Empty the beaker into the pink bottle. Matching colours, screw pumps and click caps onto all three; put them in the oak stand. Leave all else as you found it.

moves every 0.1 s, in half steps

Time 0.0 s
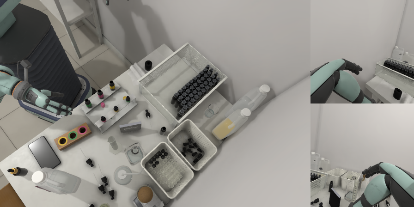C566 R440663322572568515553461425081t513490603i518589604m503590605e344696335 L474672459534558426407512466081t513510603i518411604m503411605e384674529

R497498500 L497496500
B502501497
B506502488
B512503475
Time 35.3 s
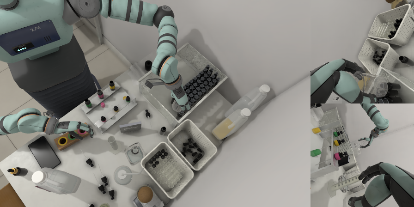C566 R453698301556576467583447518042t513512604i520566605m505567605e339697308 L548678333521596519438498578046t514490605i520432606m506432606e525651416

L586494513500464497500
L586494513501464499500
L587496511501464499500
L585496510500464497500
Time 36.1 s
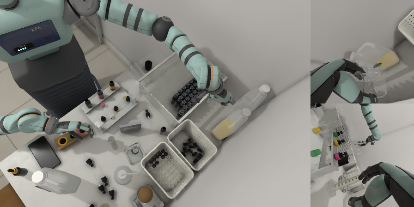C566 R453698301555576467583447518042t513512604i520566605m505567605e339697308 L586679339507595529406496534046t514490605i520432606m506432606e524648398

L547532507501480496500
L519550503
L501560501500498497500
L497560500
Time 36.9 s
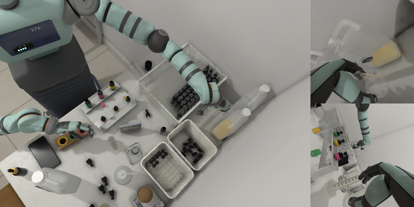C566 R453698301555576467583447518042t513512604i520566605m505567605e339697308 L593703339506595530403498525046t514490605i520432606m506432606e520656389

L496546502
L496534502
L496516502
Lt499488498i499506499
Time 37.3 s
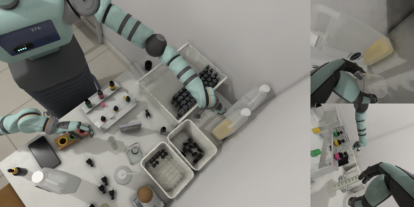C566 R453698301555576467583447518042t513512604i520566605m505567605e339697308 L593712340506595530403498525046t514490605i520432606m506432606e518659387

hold
hold
hold
hold
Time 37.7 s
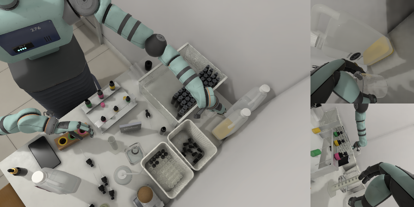C566 R453698301556576467583447518042t513512604i520566605m505567605e339697308 L593712339506595530403498525045t513490604i520432605m506432606e518659387

L494492503
hold
hold
L496496502
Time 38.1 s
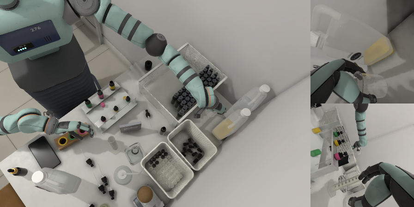C566 R453698301556576467583447518042t513512604i520566605m505567605e339697308 L593712340506595530403498525045t513490604i520432605m506432606e518659388

hold
hold
L494502500501500499500
L493510499501500496500t501488499i499505500
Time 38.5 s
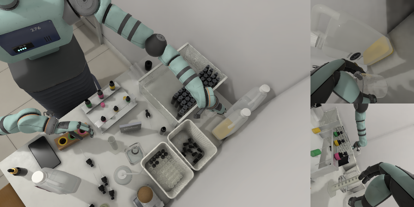C566 R453698301556576467583447518042t513512604i520566605m505567605e339697308 L593712339506595531403498525045t513490604i520432605m506432606e518659387

L494512500
L496510502
L496504502501500499500
hold
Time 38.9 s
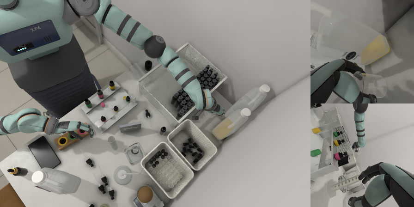C566 R453698301556576467583447518042t513512604i520566605m505567605e339697308 L593715339508595531403500525046t513490604i519432605m505432605e517660386

hold
L496498502
Lt501491499i500504499m500505499
Lt500497500i500501500m500502500
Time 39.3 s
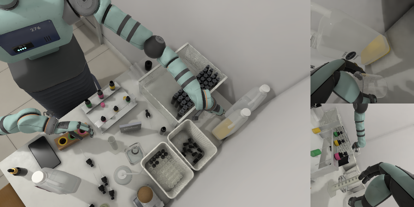C566 R453698301556576467583447518042t513512604i520566605m505567605e339697308 L593715339508595531403500525046t513490604i519432605m505432605e517660386

Lt500501500i500499500m500499500
Lt500501500i500499500
Lt500502500i500498500m500498500
Lt500502500i500497500m500497500
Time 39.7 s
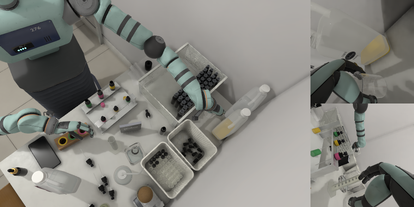C566 R453698301556576467583447518042t513512604i520566605m505567605e339697308 L593715339508595531403500525049t513492604i520431605m505430606e517660386

Lt500505500i500494500m500494500
Lt500509500i500491500m500490500
Lm500492500
Lt500505500
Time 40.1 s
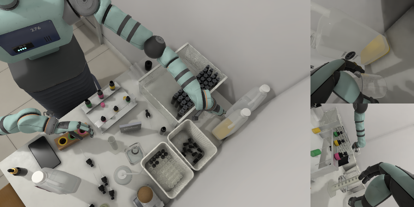C566 R453698301556576467583447518042t513512604i520566605m505567605e339697308 L593715339508595531403500525063t513498604i520423605m505423606e517660386

hold
hold
hold
hold
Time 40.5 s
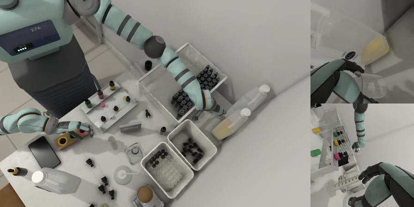C566 R453698301556576467583447518042t513512604i520566605m505567605e339697308 L593715339508595531403500525069t513502604i520421605m505420606e517660386

L496480502
L496462502
L494442503
L496428504
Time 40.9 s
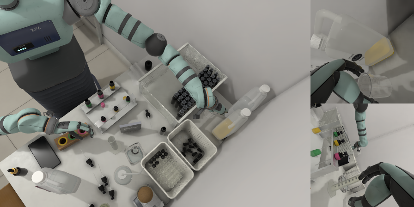C566 R453698301556576467583447518042t513512604i520566605m505567605e339697308 L593709339508595531403500525069t513502604i520421605m505420606e519658389

L496424502
L494422500
L490422499500502500500
L478426491497504500500e509474511
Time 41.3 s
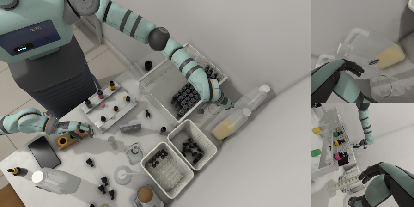C566 R453698301556576467583447518042t513512604i520566605m505567605e339697308 L592693339508595531403500526069t513502604i520421605m505420606e521653392

L449450479493510502500
L420476463492518503500
L407490454489520503500
L403496453486520504500
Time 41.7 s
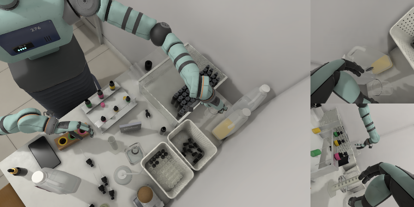C566 R453698301556576467583447518042t513512604i520566605m505567605e339697308 L580686333510596525406501535069t513502604i520421605m505420606e523654398

L403498453488522505500
L404496451488522505500
L405498450486522504500e494514495
L404498448486524504500
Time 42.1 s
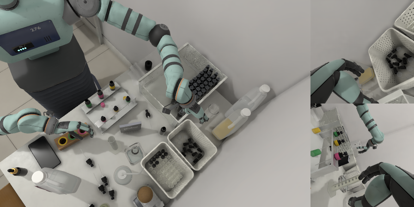C566 R453698301556576467583447518042t513512604i520566605m505567605e339697308 L560686322511598514413503549069t513502604i520421605m505420606e522658400

L404498448486524506500
L405500450486524506500
L407500448485526505500
L408500450485526505500
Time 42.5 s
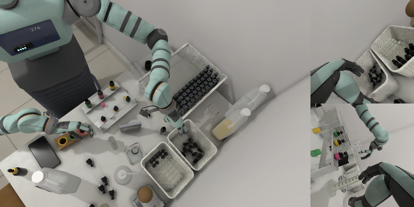C566 R453698301556576467583447518042t513512604i520566605m505567605e339697308 L537686308509600500425507566069t513502604i520421605m505420606e520663396

L413500454486524504500
L420500457486524504500
L440500468489518503500
L462498479492512503500
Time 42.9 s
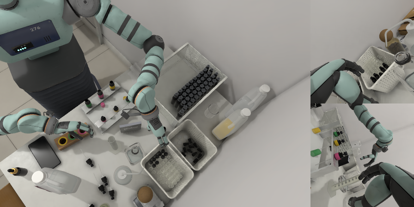C566 R453698301556576467583447518042t513512604i520566605m505567605e339697308 L522687299507599490436512576069t513502604i520421605m505420606e517667392

L481496491
L493498499
hold
hold
